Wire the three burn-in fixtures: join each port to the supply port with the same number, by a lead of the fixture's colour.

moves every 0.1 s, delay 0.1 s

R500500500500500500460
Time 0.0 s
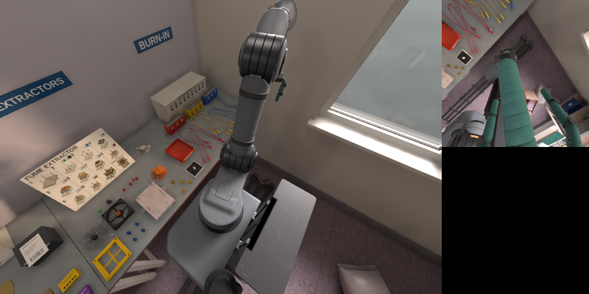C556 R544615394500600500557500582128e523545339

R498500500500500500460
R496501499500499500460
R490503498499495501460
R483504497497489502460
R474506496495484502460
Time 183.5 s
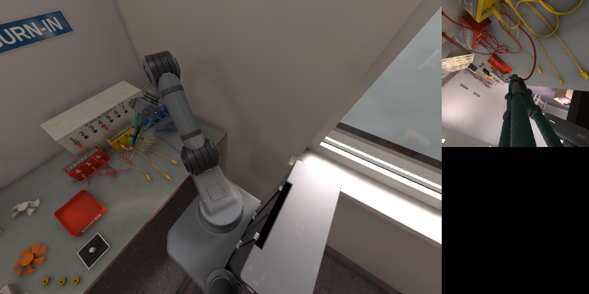C556 R399645359453563438538578550014e456565364

R487494530500531500500
R487495529500531501500
R486496527500532501500
R486497526500533501500
R486499524501533502500
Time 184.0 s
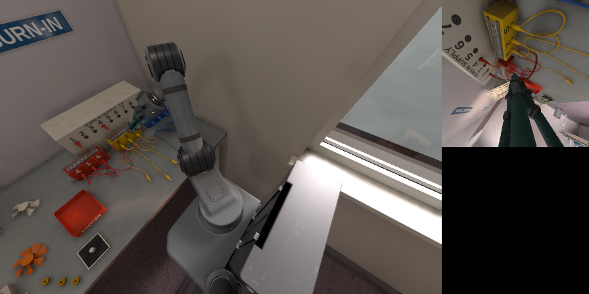C556 R391642375425561475558579519014e463556356

R485500522501534502500
R485501520501535502500
R484502518501535502500
R483503517501534501500
R482505516501531500500
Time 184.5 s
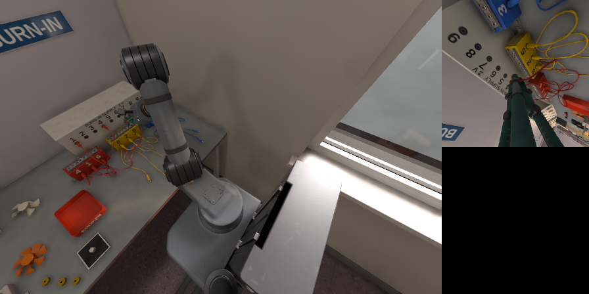C556 R383643387423558527554582480014e456551340

R481506514501521500500
R480506514501511500500
R484503512
R491501506
R495499501
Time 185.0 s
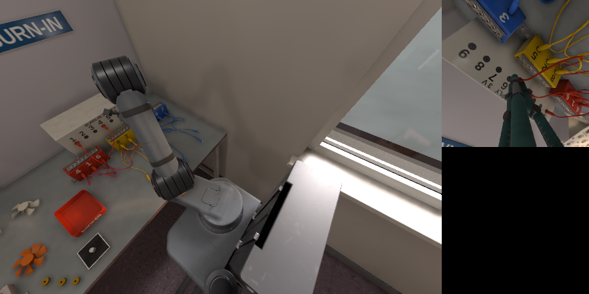C556 R375646394433558547547582466014e443554332

R498499500501500500500
R499500500
hold
hold
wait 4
R498500501
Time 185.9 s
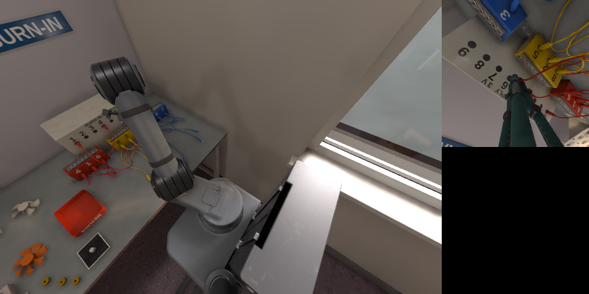C556 R374646394433557547547582467014e442554332

R497500502499501499500
R495500504
R493500505499501499500
R493501505499501499500
R493500505
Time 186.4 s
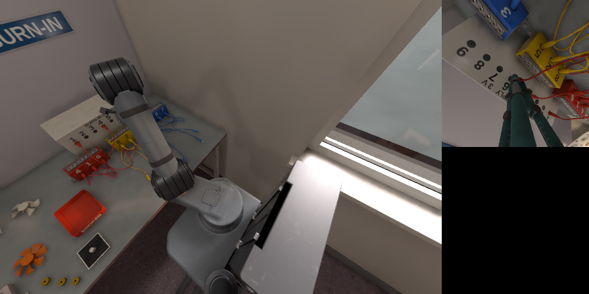C556 R371646396435559547548581465014e441555332

R494499504500500499500
R494500504
R494500504
R494500504
R493500505
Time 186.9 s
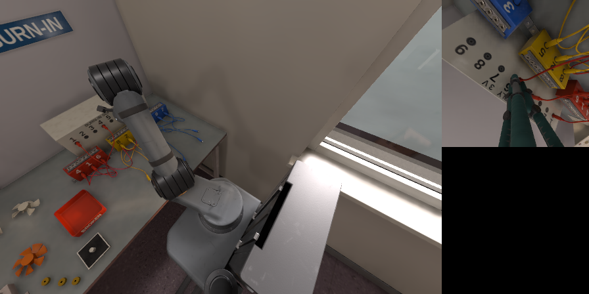C556 R369646398436561547549580465014e439556333

R491500506
R490500507
R489500507
R490500507
R491500506501500502500
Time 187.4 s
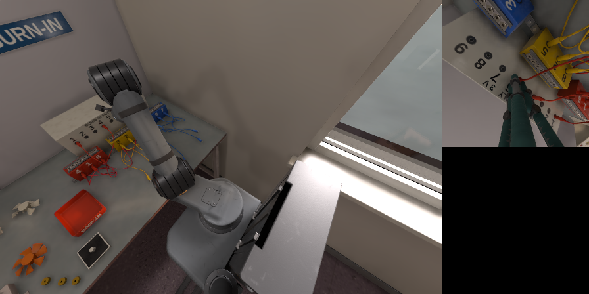C556 R367646399436561547550579464014e437557334

R495500503
R498500501
R500500499
R501499499
hold
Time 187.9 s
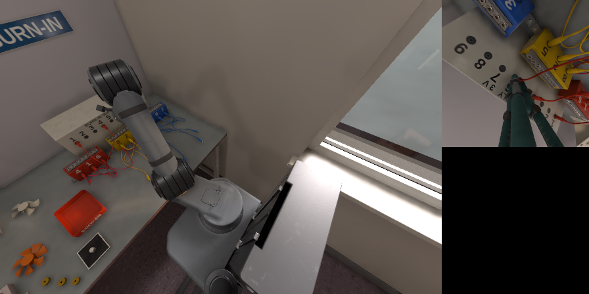C556 R368646399435560547549580465014e439557333

hold
R501499499500500500510
R501499499500500500505
hold
hold
R500501500
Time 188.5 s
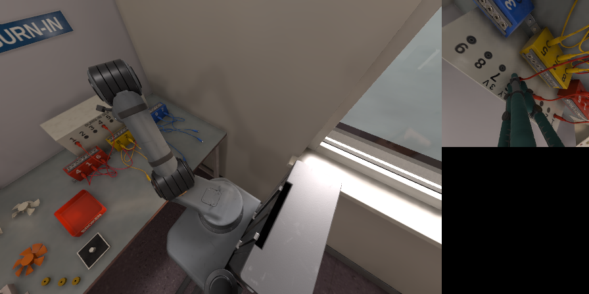C556 R368646399435560547549580465019e439557333

hold
hold
R502498498500500500505
R505496496e506494500
R511492489500498500500e512490497
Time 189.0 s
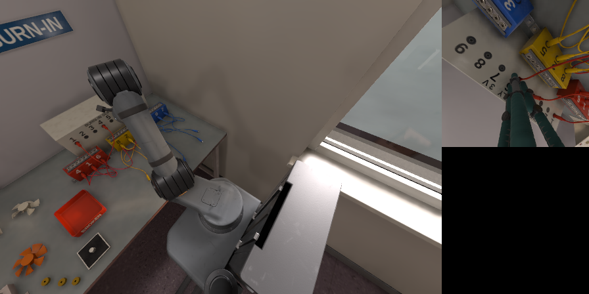C556 R368645398435560547549580465023e439556333

R516491482500494500500
R518490477499484499500
R518492474499475498500
R520496475498470498500
R518499471498468497500
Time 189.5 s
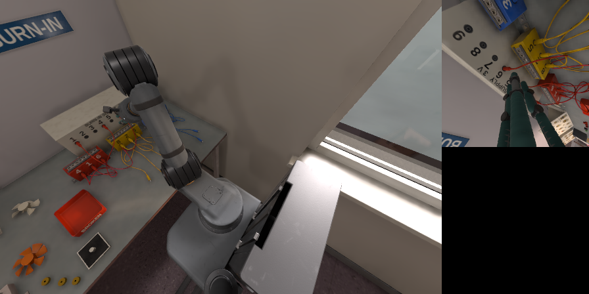C556 R377640387426561529558579479024e451550334

R518500469498467496500
R518501468499467496500
R518503469499467497500
R517504469499467497500
R516505470500467497500
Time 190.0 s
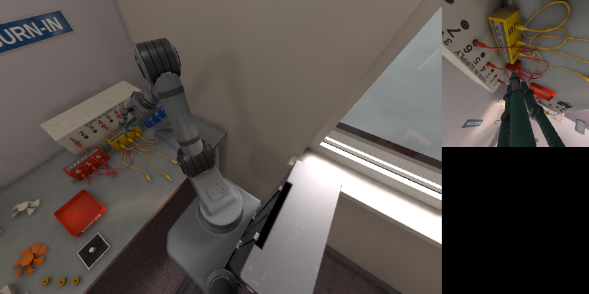C556 R387640371427566482564575516024e463550346

R515506470501467497500
R514508471501467498500
R513510473500466498500
R511512475500466499500
R509513476500466499500
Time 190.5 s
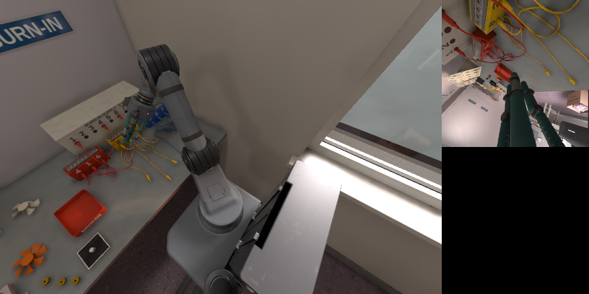C556 R394644355453570445545572553024e458558356

R508514477500465500500
R506515480500465500500
R504517483499465500500
R503519485499464500500
R502520488499465500500
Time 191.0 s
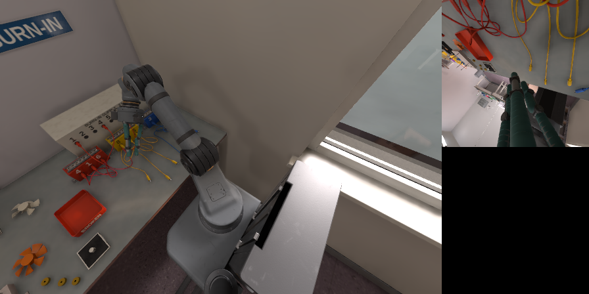C556 R398652344498569428502572569024e441574360

R501521490499465499500
R500523493499466499500
R498525494499469500500
R498527496500479500500
R500526498500490500500
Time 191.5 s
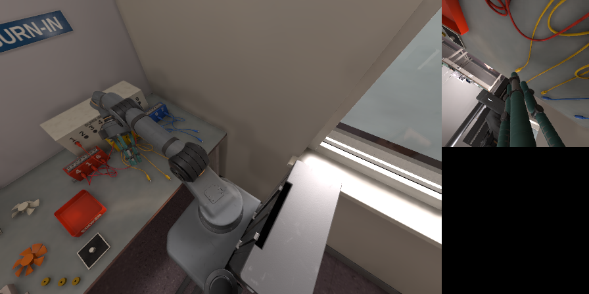C556 R399665340541568439462573556024e418599353

R501518501500496500500
R500510502
hold
hold
hold
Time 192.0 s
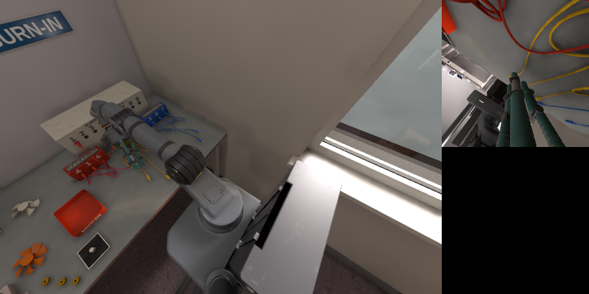C556 R399672340545568442459573554024e413608351

hold
R505501495
R511503489499500499500
R516505485498499498500
R516507484496499497500
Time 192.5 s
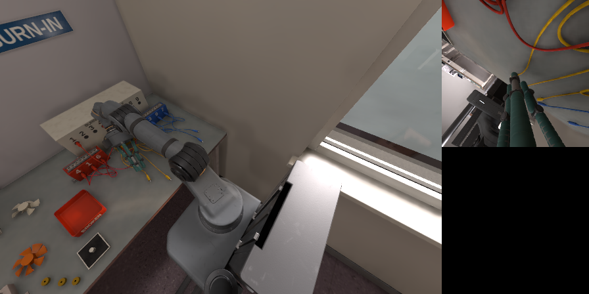C556 R402673336545567441459574553024e415604351

R514508485495499496500
R512508489495498496500
R509507492496498497500
R505507494497499498500
R503506497498500499500
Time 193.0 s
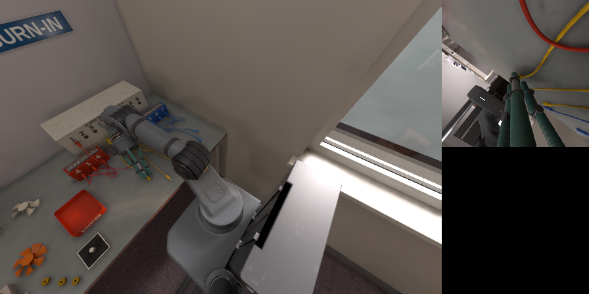C556 R409677330551559437463581546024e415605350

R502505499499500499496e503508501
R500504500500500500500
R500503501500500500476
hold
R500502500
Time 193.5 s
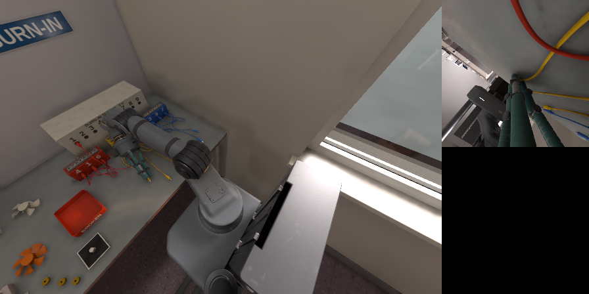C556 R409679329552557436464582544016e416608351

hold
hold
hold
hold
hold
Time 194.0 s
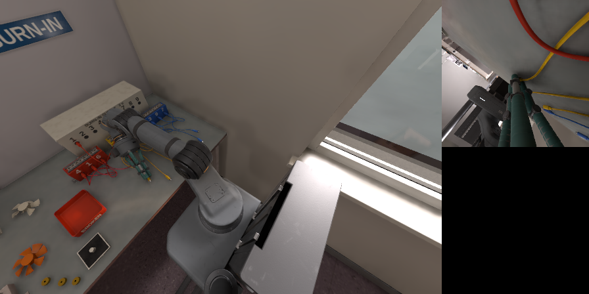C556 R409680329552557436464582544014e415609351

R501499500
R501494501
R500483504500501500500
R499473508500504500500
R499468514500512500500
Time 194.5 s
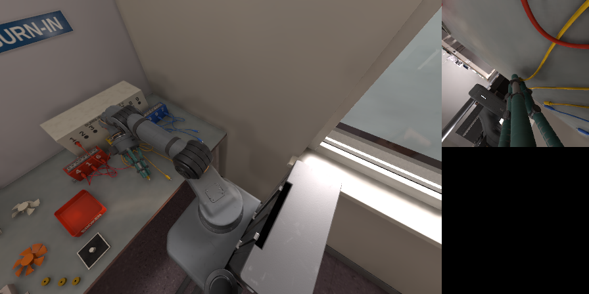C556 R409674331551558436464582545014e416606351

R499468520500520500500
R499471526501526501500
R498475528501529501500
R498477530501530501500
R497479532502529500500
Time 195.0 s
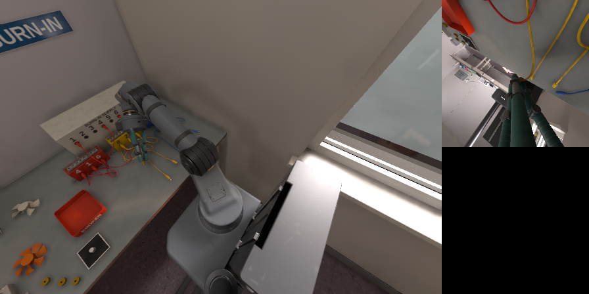C556 R408659343518560422486580558014e432592363

R497481534502528500500
R497483535502529500500
R497485536502529500500
R496487536502528500500
R496488535501528500500
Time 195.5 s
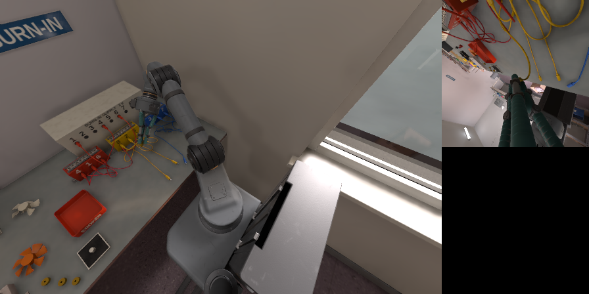C556 R406649363475562426520578559014e452580372

R496489535501529500500
R496491535501531500500
R496492534501531500500
R495494532500530501500
R494495531500531501500e519479487
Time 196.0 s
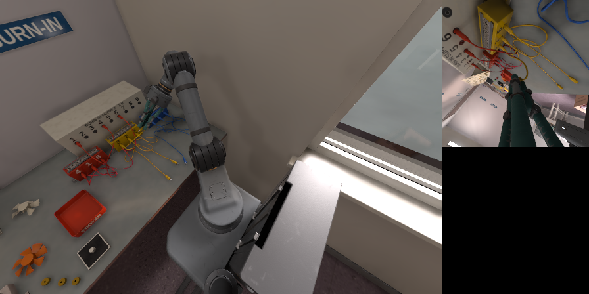C556 R403644382439563451549578539014e467568372

R493496530500532501500
R494496528500533501500
R492498526500534502500
R490500524501534502500
R490501522501534502500
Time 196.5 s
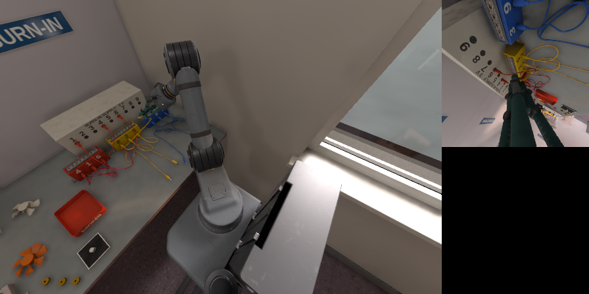C556 R399642398420560496560580502014e473557362

R488502520501535502500
R486504517501534501500
R484506516501531500500
R482506515501521500500
R480505515501511499500
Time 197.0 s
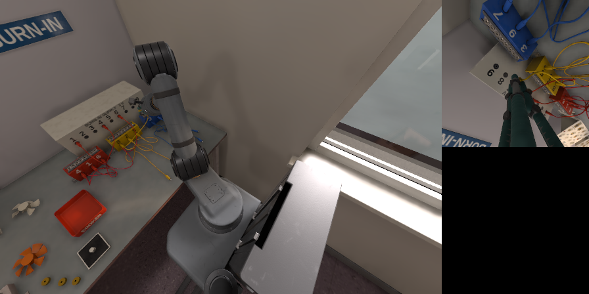C556 R393644409431557543548582468014e460553348

R485503512
R491501506501501500500
R495499502
hold
hold
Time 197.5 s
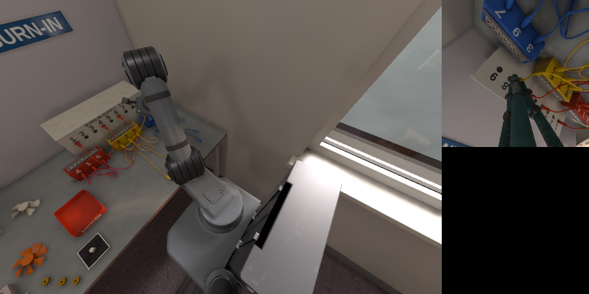C556 R388646413434558548546582466014e453555347

hold
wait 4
R498500500
R496501502
R493501503500501499500
R492501504499501498500
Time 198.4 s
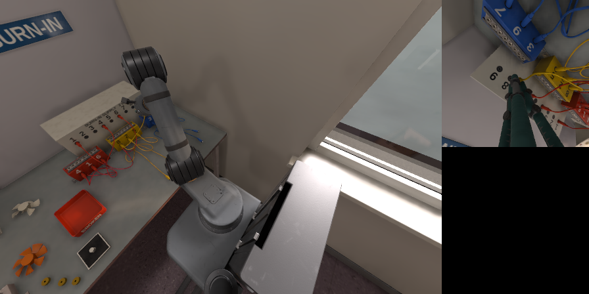C556 R387646413434557548546582466014e452555347

R492501504
R493500505
R493500505
R493500504
R494500504
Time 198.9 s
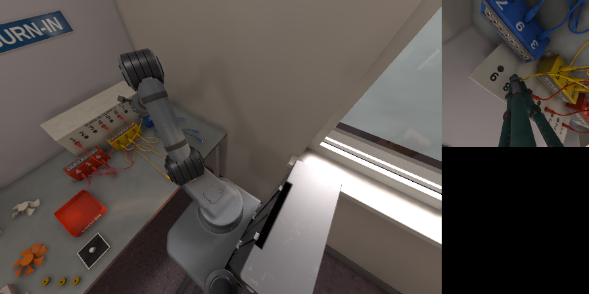C556 R382646415435559548548581465014e449557347

R494500504
R492500505
R491500505
R489500507
R488500508
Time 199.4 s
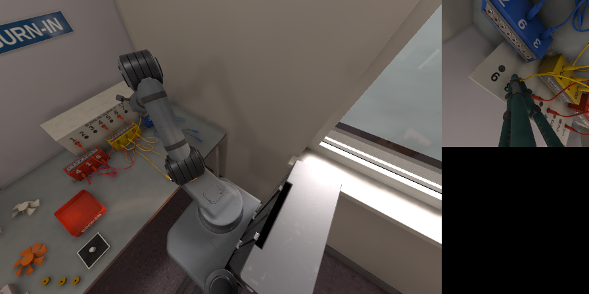C556 R380646417436560548548580464014e448558349

R489500507
R491500505
R494500503
R498500500
R499499499
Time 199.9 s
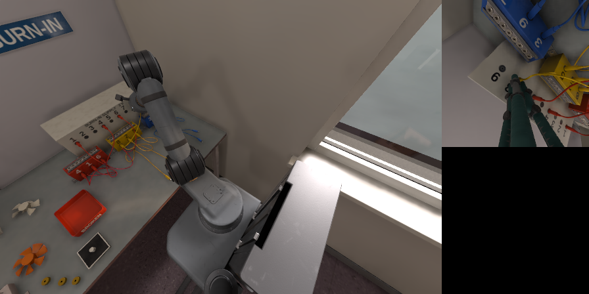C556 R380646417436560548548580464014e448558349

R500499499
hold
hold
R500499499500500500510
R500499499500500500505
hold
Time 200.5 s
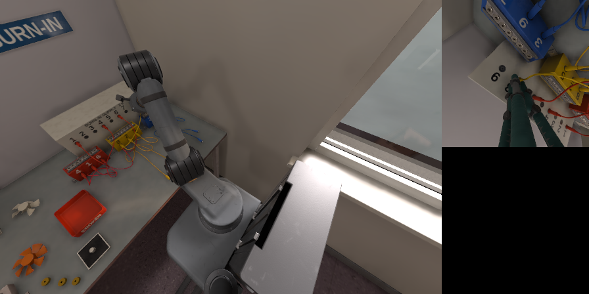C556 R380646417436559548548580465015e448558348

hold
hold
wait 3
R501501500
hold
hold
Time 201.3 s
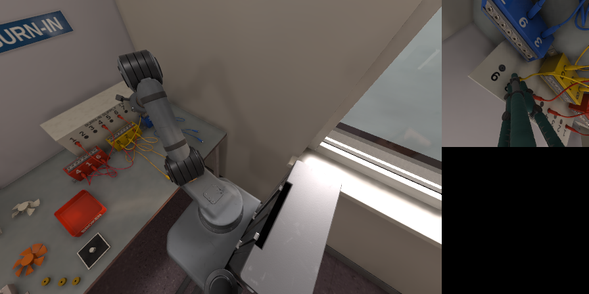C556 R380646417436559548548581465019e448558348

hold
R502498498500500500505
R504496496
R510493489500499500500
R516491481500495500500
R519490476500486500500
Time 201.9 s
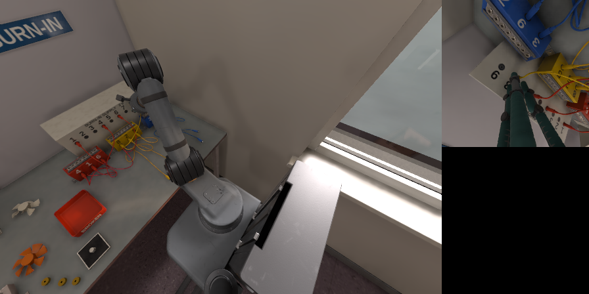C556 R383645414435559548548581465024e450556346

R520492472499477499500
R520495470498473498500
R520497467498470497500
R519498466499469497500
R520499466499470497500
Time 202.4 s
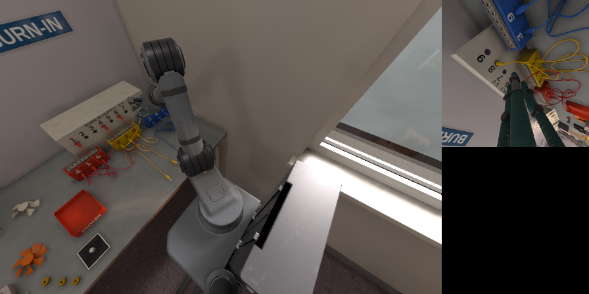C556 R393640399423561519560579487024e467551349

R519500466499471497500
R519500465499470496500
R518501465500470497500
R518503465500470497500
R517504465500470497500
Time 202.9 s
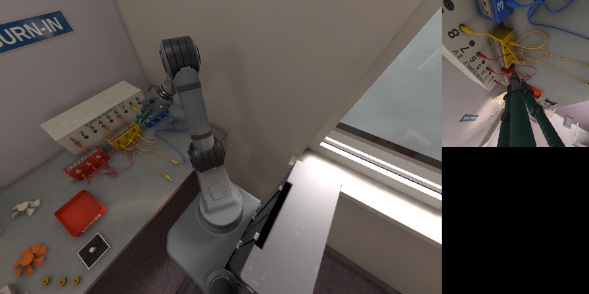C556 R403640380428566478563575521024e474553355

R516504466500470498500
R515505466500469498500
R515506467501469499500
R513508468501468499500
R512509469500468499500
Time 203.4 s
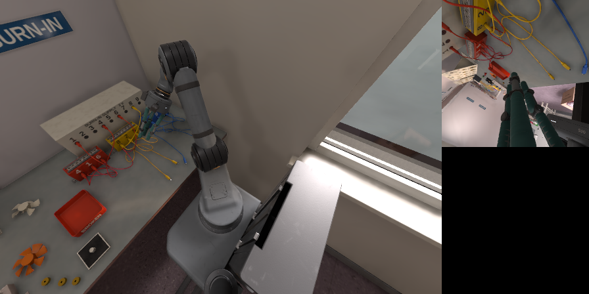C556 R412642362454569445544572554024e470557360

R511511472500467499500
R510512474500466500500
R508513475499466500500
R507515477499466499500
R505517481499466499500
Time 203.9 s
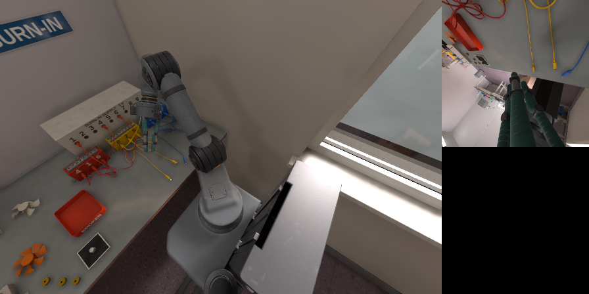C556 R419648347495570428503572570024e455565361

R504518484499465499500
R503520487499465499500
R501522489500466500500
R500524492500467500500
R500525494500470500500
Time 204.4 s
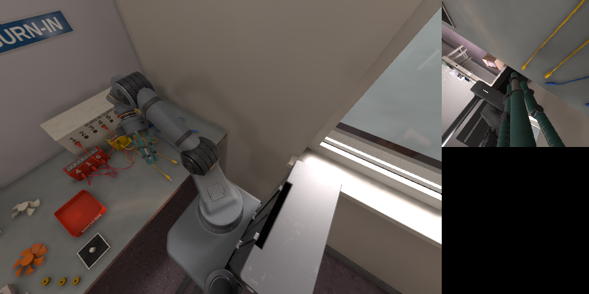C556 R421659338541568440461573556024e432578354

R500527496501481500500
R500527498501491500500
R501519500
R500510501
hold
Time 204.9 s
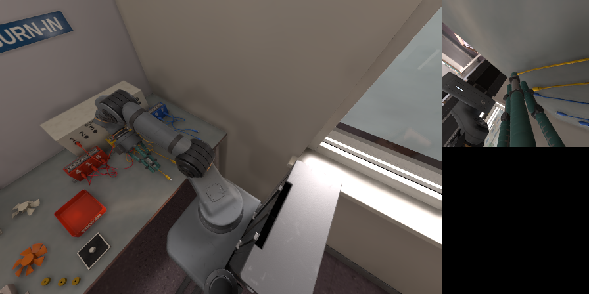C556 R421672336559568456446573541024e420587347

hold
hold
hold
R506501497
R512503493499500499500
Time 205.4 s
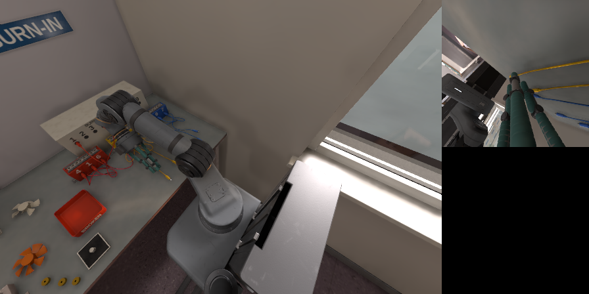C556 R421673336558568456446573542024e420587347

R517504491497500498500
R518506490496499496500
R516507491496500495500
R513507492496500494500
R510507495496500495500
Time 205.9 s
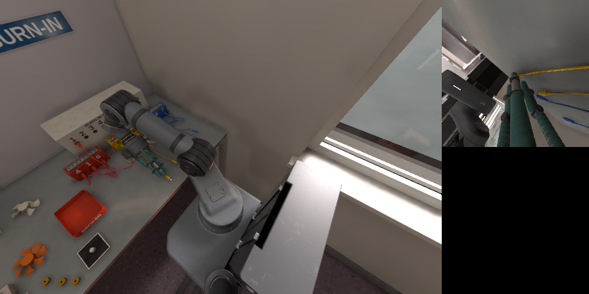C556 R429676332562563453450578538024e421588348

R506507497497499497500
R503506498
R501505499500500499496
R501503500
R500502500500500500477e503502500
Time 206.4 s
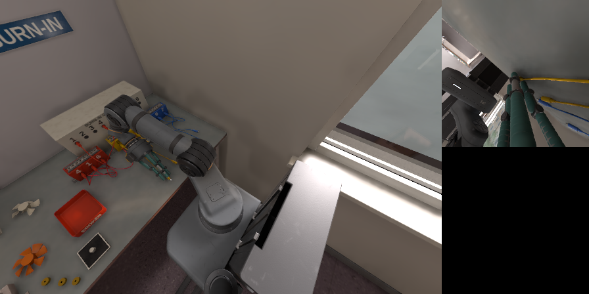C556 R433679330566557451454582534024e419593348

R500502500e504502500
R501502500
hold
hold
hold
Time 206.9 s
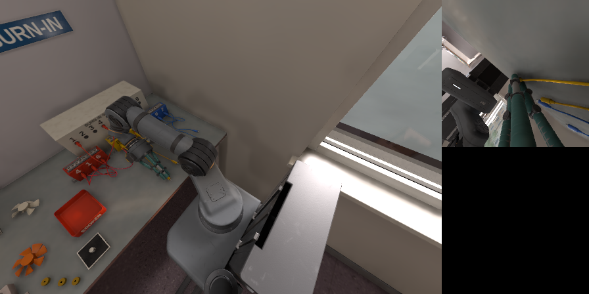C556 R433679330566557451454582534015e420594349

hold
hold
R500501500
R500499500
R500494500
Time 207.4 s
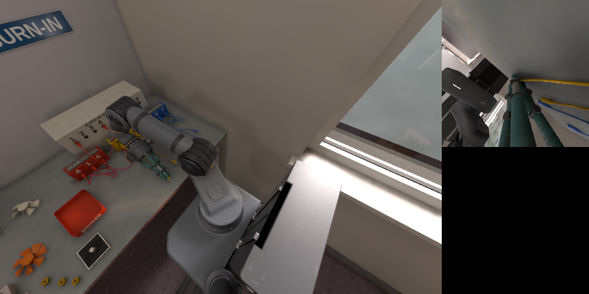C556 R433679330566557451454582534014e420594349

R497483501500501500500
R493474502501504500500
R488470504502512499500
R483469506503521497500
R478472507504527496500
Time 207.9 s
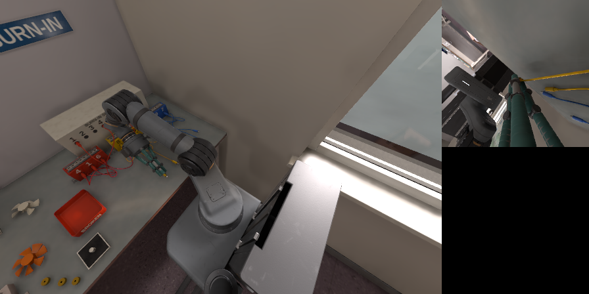C556 R429669331561558447457581540014e423587350

R476476507504529496500
R474478507503530495500
R472480508503530495500
R470482509503530495500
R469484509503529495500
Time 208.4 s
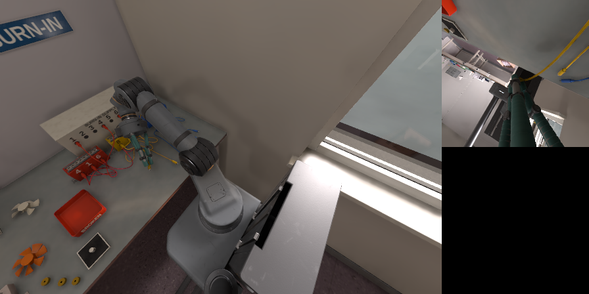C556 R416656335531559426492579560014e432582358

R468486510502529495500
R468487510501529495500
R468488510501529494500
R468490510500529494500
R468491510499530495500
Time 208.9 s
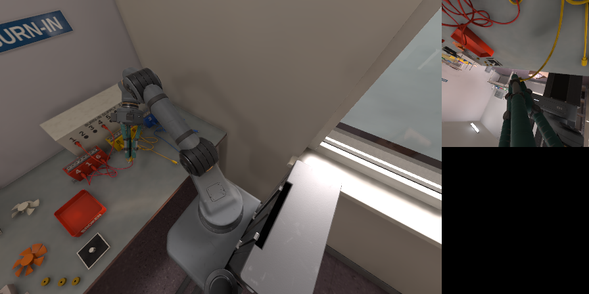C556 R398648340495561421534576556014e439576361

R469493510498531495500
R470494510497531495500
R470495510496532496500
R471496509495532497500
R473497509495532497500
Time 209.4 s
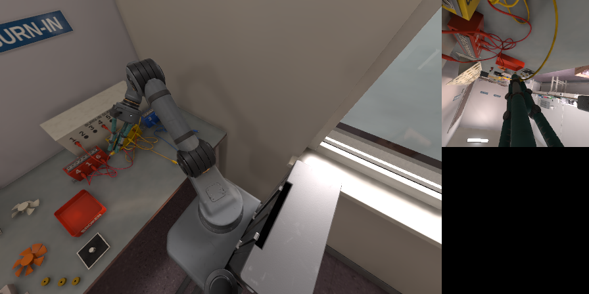C556 R381644346457559432565573521014e445568359

R475498508495533498500
R476499508494534499500
R477500508494535500500
R479502508494535501500e498485474
R481504507494535502500
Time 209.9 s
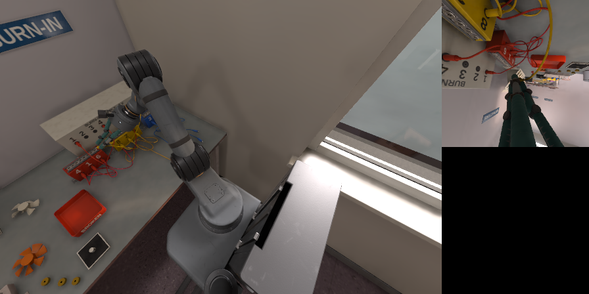C556 R366642351423553464564570469014e447558348

R483504507494535502500
R482506507494534502500
R482507508495531502500
R482508511498522501500
R481507512500511500500
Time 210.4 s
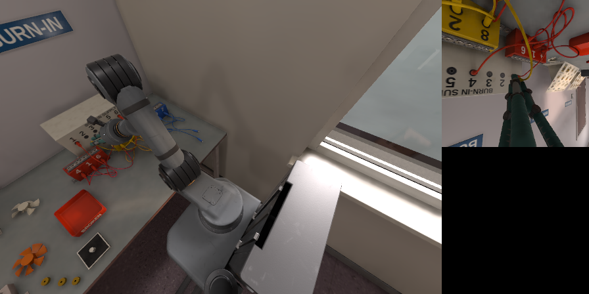C556 R356644356413547511527566429014e438555332

R485505509500504500500
R492503504
hold
hold
hold
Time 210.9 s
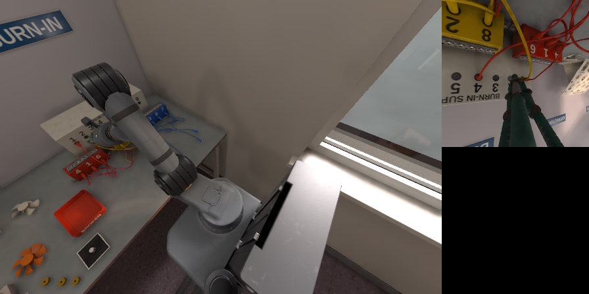C556 R350646360414547520519565427014e432557330

R500500500
hold
hold
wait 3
R499500501
R497500502500500499500
